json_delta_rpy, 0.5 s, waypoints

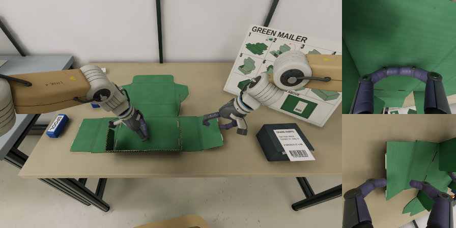R 428 -239 839, 22 35 -91, 8 93 37, 46, tips 0 -33 131, 0 30 130. L 474 12 797, 5 -35 -93, 100 8 2, 0, tips 0 7 124, 0 -5 124. Base. Head -10 49. Camera 98 -18 1333, 64 -11 -76, -18 -98 0

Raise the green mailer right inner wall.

{"right": {"position": {"x": 3.5, "y": 22.8, "z": 26.1}, "rotation": {"roll": 4.1, "pitch": -0.7, "yaw": 0.7}, "grip": 0.28, "thumb": {"thumb_x": 0.0, "thumb_y": 11.0, "thumb_z": -4.0}, "index": {"index_x": 0.0, "index_y": 0.3, "index_z": -0.4}}, "left": {"position": {"x": -4.4, "y": 2.2, "z": -14.5}, "rotation": {"roll": 0.0, "pitch": 0.7, "yaw": 0.0}, "thumb": {"thumb_x": 0.0, "thumb_y": -0.9, "thumb_z": 3.8}, "index": {"index_x": 0.0, "index_y": 2.0, "index_z": 2.8}}}
